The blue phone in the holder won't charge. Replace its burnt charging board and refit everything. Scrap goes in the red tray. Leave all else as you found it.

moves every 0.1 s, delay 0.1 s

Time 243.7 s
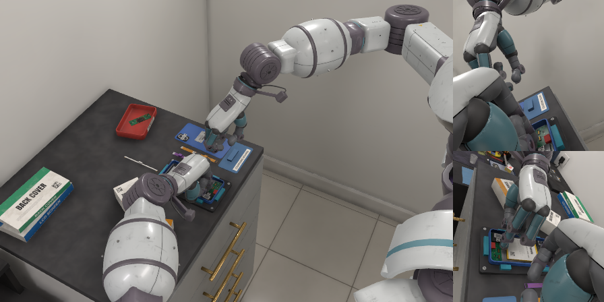C547 R502731473500600501415500447005t525540633i527576635m509554593e626679534 L490744447527591532460541418000t530446600i526440654m508446593e475693299

L499502496
L498500497
hold
hold
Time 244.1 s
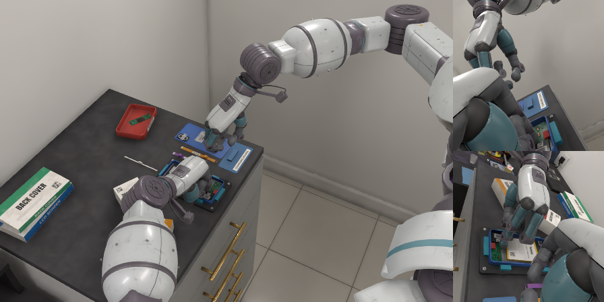C547 R502731473500600501415500447005t525540633i527576635m509554593e626678534 L489745446527591532460541418000t530446600i526440654m508446593e475693298

hold
L502501502
L503502504
hold
L501502500
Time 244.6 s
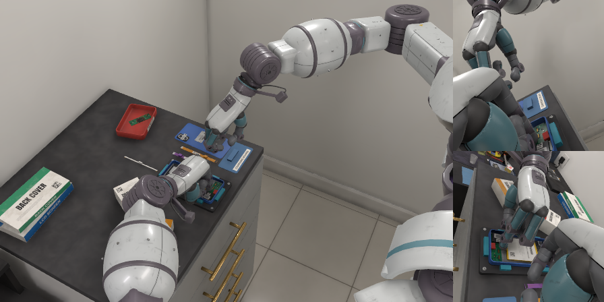C547 R502731473500600501415500447005t525540633i527576635m509554593e626679534 L490745447527591532460541418000t530446600i526440654m508446593e475694299

L499501498
L499501497
L498500497
L498500497
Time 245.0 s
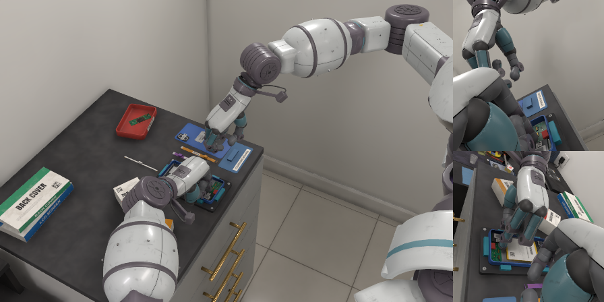C547 R502731473500600501415500447005t525540633i527576635m509554593e626678534 L490745446527591532460541418000t530446600i526440654m508446593e475694298

Li500499500
hold
hold
R489504503500511500500t500499500i500501500 L501498502
R479507506500522501500 L502494504i499499500
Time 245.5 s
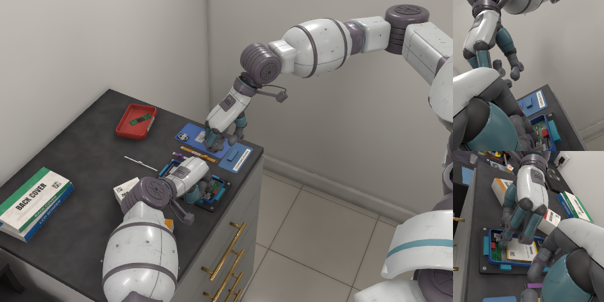C547 R502731473500600501415500447005t525540633i527576635m509554593e626679534 L490745445527591532460541418000t530446600i526439654m508446593e475694298

R473509507500527502500 L500486502
R471509508500529502500 L496478496499500501500i500499500e496484495
R470509507500531503500 L486478482497500502500e496479487
R470508507501531503500e472514492 L475483469495501502500e499479480
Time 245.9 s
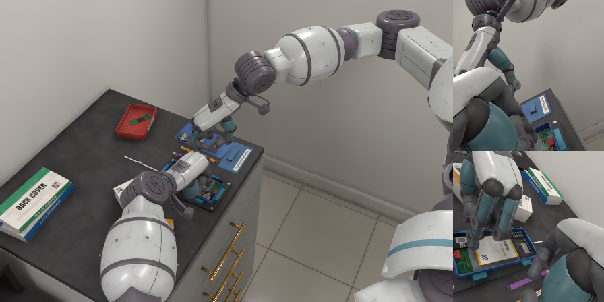C547 R490735477498600500401499488006t524539633i527577635m509554593e617684532 L489738445526591531460539417000t530446600i526440654m508446593e474688296

R470509507501531503500e468516489 L470489463494501502500e501481478
R468508507501531503500e465517486 L470489464494501503500
R470513507501531502500e462519483 L476492471494501503500
R472514507502529502500e462519482 L483493480496500502500
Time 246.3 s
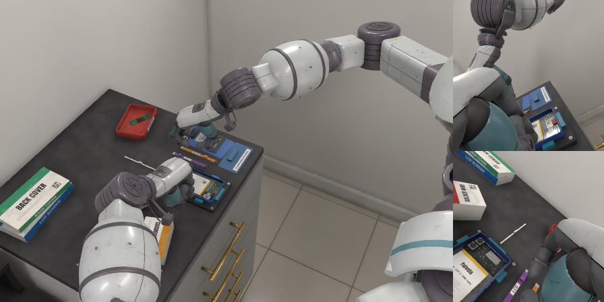C547 R477739480496600502406495534006t524539633i527577635m509554593e603691526 L476733429522595523458531415000t530446600i526440654m508446593e475680287

R481519505502520502500e474517485 L492497491498500501500
R491521502501510501500 L497499497
R497514501
hold
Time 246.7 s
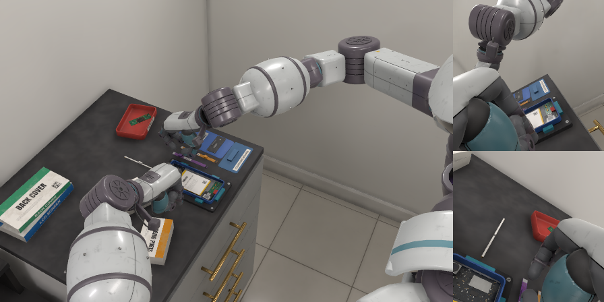C547 R470746482495600503417494556006t524539633i527577635m509554593e596696522 L472732425521596521457528414000t530446600i526440654m508446593e475679285

hold
hold
R500503500
R499506501
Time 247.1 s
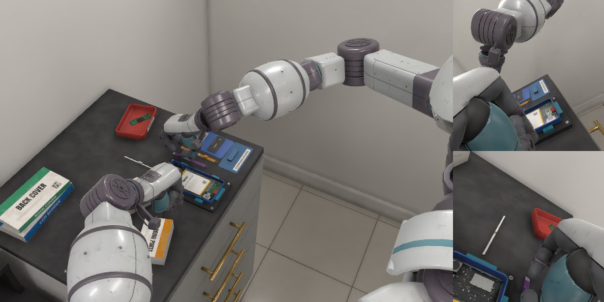C547 R470747482495600504418493556006t524539633i527577635m509554593e596697522 L473732425521596520457528414000t530446600i526440654m508446593e475679286

R499507501
R500507500
hold
hold
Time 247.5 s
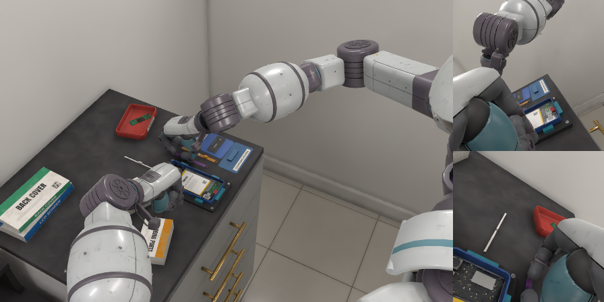C547 R469750482495600504418493556006t524539633i527577635m509554593e596698521 L473732425521596520457528414000t530446600i526440654m508446593e475679286

hold
Rt500504500i500497500
Rt500505500i500495500
hold
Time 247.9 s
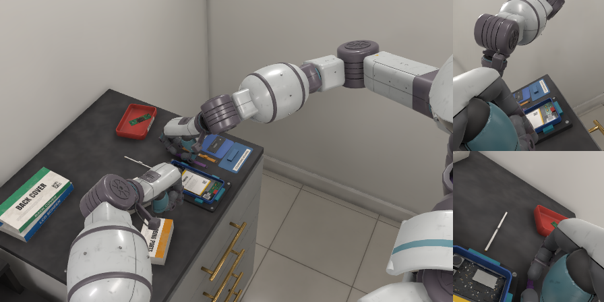C547 R469750482495600504418493556003t524541633i527576635m509554593e596698521 L473732425521596520457528414000t530446600i526440654m508446593e475679286

Rt500503500i501495500
Rt500503500i501495500
Ri501495500
Rt500499500i499500500
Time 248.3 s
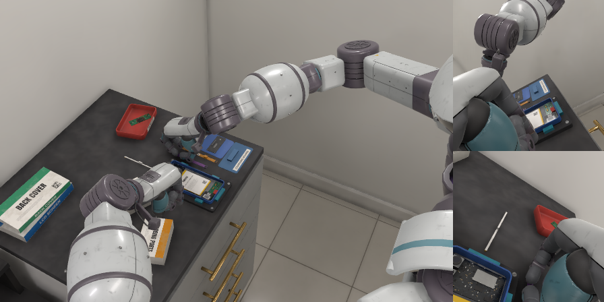C547 R469750482495600504418493556000t524545634i527570636m509554593e596698521 L473732425521596520457528414000t530446600i526440654m508446593e475679286

Rt500501498i500498498
Rt500503497i500497497m500500496
Rt500505497i501495497
Rm500500496
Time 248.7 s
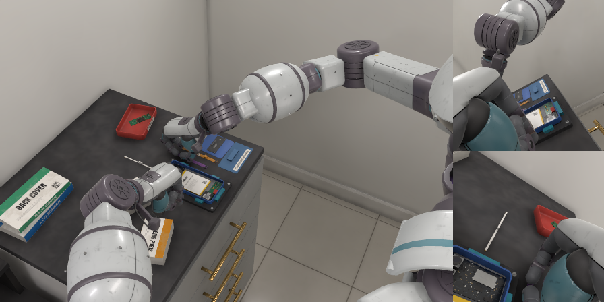C547 R469750482495600504418493556000t524545633i527570635m509554590e596698521 L473732425521596520457528414000t530446600i526440654m508446593e475679286

Rt501505498i501495498m500500496
Rm500500496
Rm500500496
Rm500500496
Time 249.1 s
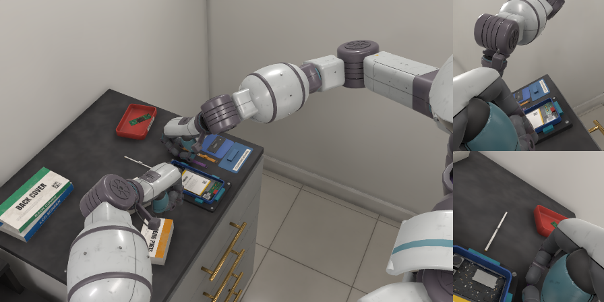C547 R469750482495600504418493556000t524544633i527570635m509554585e596698521 L473732425521596520457528414000t530446600i526440654m508446593e475679286

R500497500
R500491500m500500496
R500485499
R501482497
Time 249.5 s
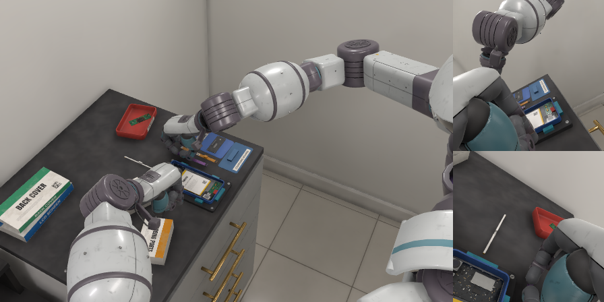C547 R469747482495600504418493556000t524544633i527569635m509555580e596697522 L473732425521596520457528414000t530446600i526440654m508446593e475679286

R505484487m500501498e496493502
R512489471e493498499
R515494461e491504495
R515499460e490507493
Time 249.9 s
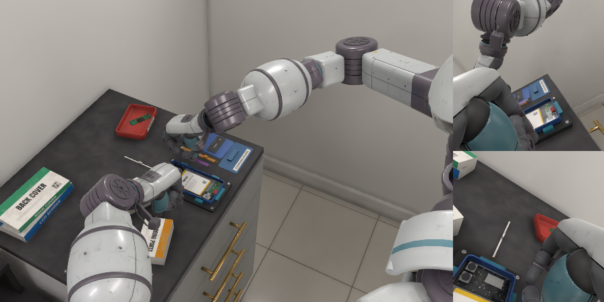C547 R473742473494600504418493556000t524544633i527569635m509555578e594696522 L473732425521596520457528414000t530446600i526440654m508446593e475679286

R511504470
R506510486
R501508497
R500505500
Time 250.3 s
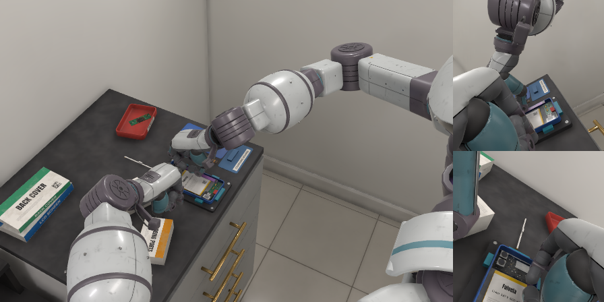C547 R477744463494600504418493556000t524544633i527569635m509555578e592700519 L473732425521596520457528414000t530446600i526440654m508446593e475679286

hold
hold
hold
R500502500
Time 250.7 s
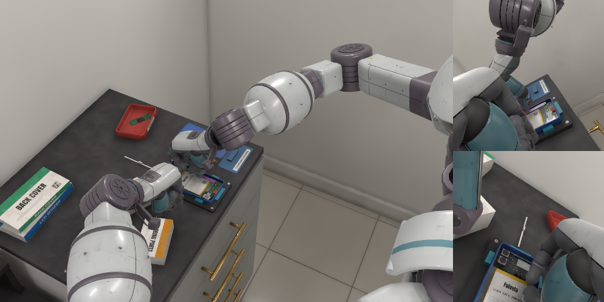C547 R477745463495600504418493556000t524544633i527569635m509555578e592700519 L473732425521596520457528414000t530446600i526440654m508446593e475679286

R499504500
R499506500
R500507500
R500507500
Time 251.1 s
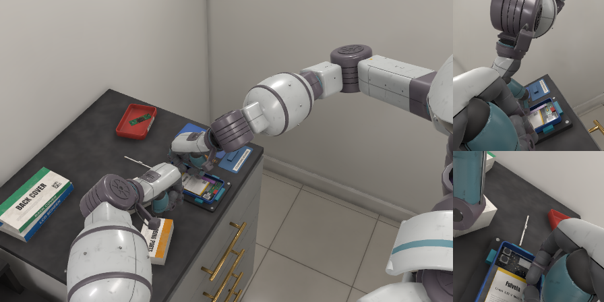C547 R476746463495600504418493556000t524545633i527570635m509555578e592701519 L473732425521596520457528414000t530446600i526440654m508446593e475679286

R500508500
R500511501
R500512501
R501505502 L499501501
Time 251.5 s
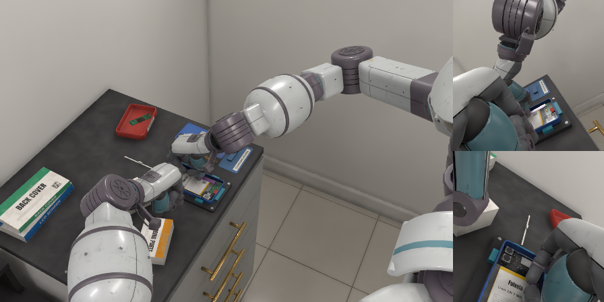C547 R476747462494600504418493556000t524545631i527571635m509555578e592701518 L473732425521596520457528414000t530446600i526440654m508446593e475679286

R501499502e499496502
R500498502e499495502
hold
hold
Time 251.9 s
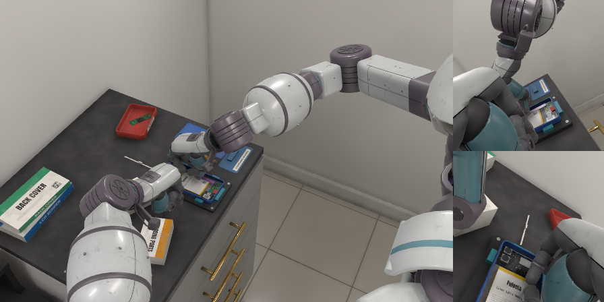C547 R476747463495600504418493556000t524545632i527570636m509555578e592700519 L473732425521596520457528414000t530446600i526440654m508446593e475679286

hold
R500500500t500504499i500496498
Rt500501499i500499499
Rt500499500i500501500
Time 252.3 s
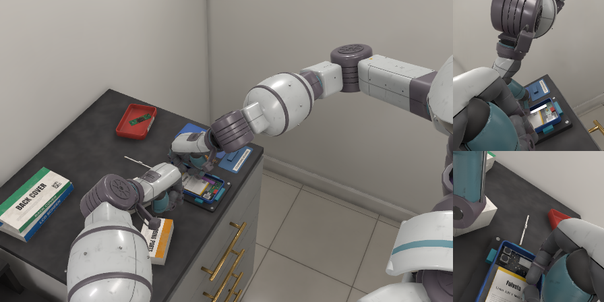C547 R476747463495600504418493556000t524545633i527570636m509555578e592700519 L473732425521596520457528414000t530446600i526440654m508446593e475679286

hold
Rt500498500i500501500
Rt500496500i500504500m500499504
Rt500495501i499506500m500499507
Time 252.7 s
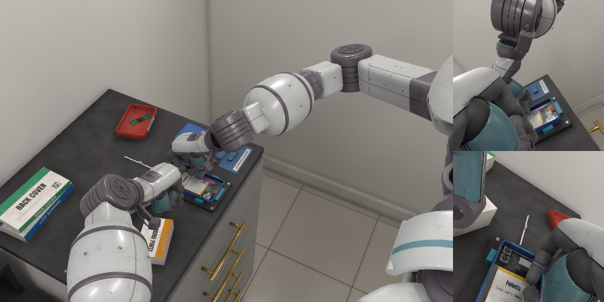C547 R477746463495600504418493556000t524543632i527571636m509555578e592700519 L473732425521596520457528414000t530446600i526440654m508446593e475679286

Rm500501509
Rm500500508
Rm499500507
hold
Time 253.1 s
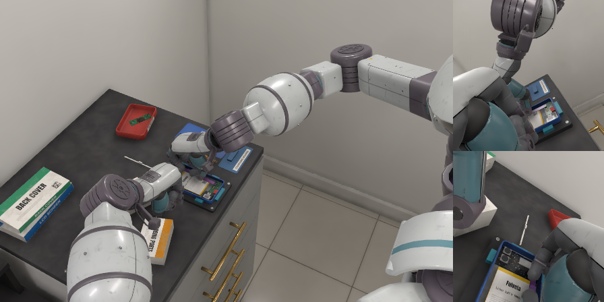C547 R476746463495600504418493556006t524539633i526577636m509555589e592700519 L473732425521596520457528414000t530446600i526440654m508446593e475679286

Rm500500503
hold
Rm500500501
hold
R500499500
R501489501500498500500
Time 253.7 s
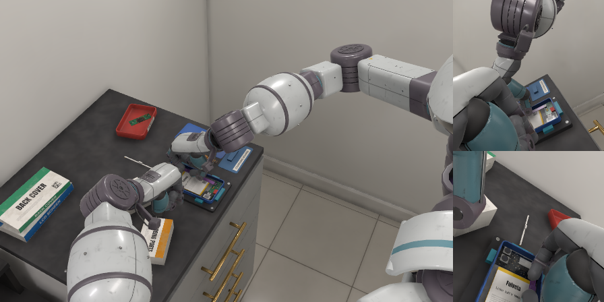C547 R476746463495600504418493556006t524539633i526577636m508554593e592700519 L473732425521596520457528414000t530446600i526440654m508446593e475679286

R502480504500495500500 L500500502
R505482511500488499500 L503502510
R509489519500479498500 L506505520
R511494524499474498500e538478521 L509507531
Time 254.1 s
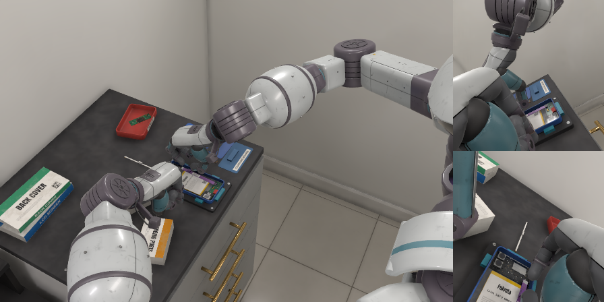C547 R478740466495600504411494545006t524539633i526577636m508554593e599694524 L474733428521596521457528414000t530446600i526440654m508446593e474680289

R512496526499473498500e538477519 L511507539
R512496525499474498500e535479516 L512508541
R511496524499474498500e531480513 L511509540500500500500
R511496524498473498500 L511509537
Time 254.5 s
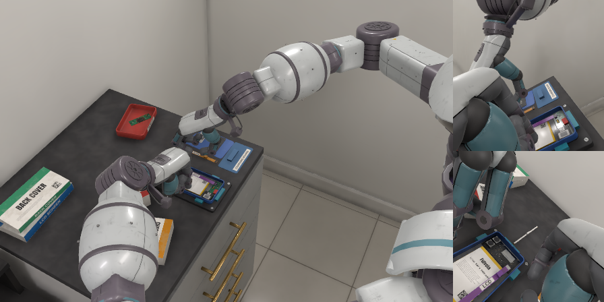C547 R483738476498600503400498506006t524539633i526577636m508554593e613685531 L478736444522596520457528414000t530446600i526440654m508446593e471683305

R510495524498474499500 L509507534
R509496522499477499500 L507509524e498503522
R508496518499480499500 L505509513
R504497510499488499500 L502505504
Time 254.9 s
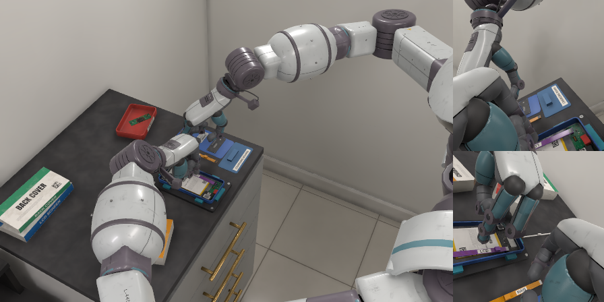C547 R488736486499600501405500469006t524539633i526577636m508554593e620680533 L482740457522596520457527414000t530446600i526440654m508446593e470684315

L501502500
hold
hold
hold
